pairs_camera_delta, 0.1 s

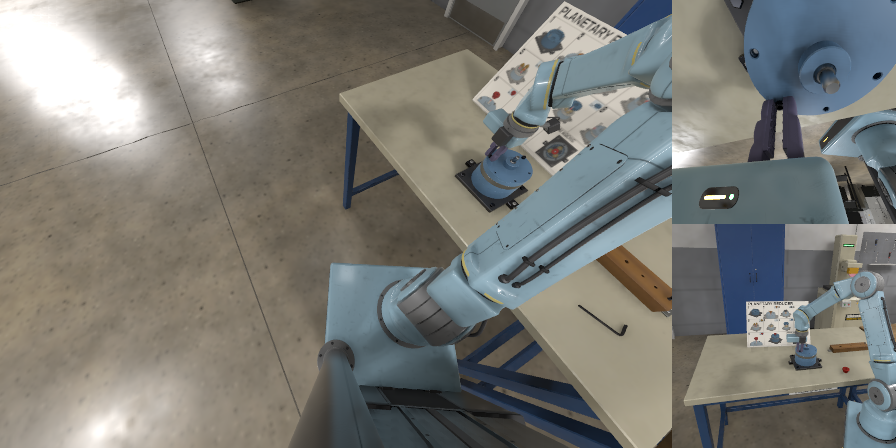R 429 -187 609, 1 43 90, 35 84 -41, 8. Camera 1428, 0 -43 -90

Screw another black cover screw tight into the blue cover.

rotation rx=+0.0 ry=+2.8 rz=+5.9 grip=-8
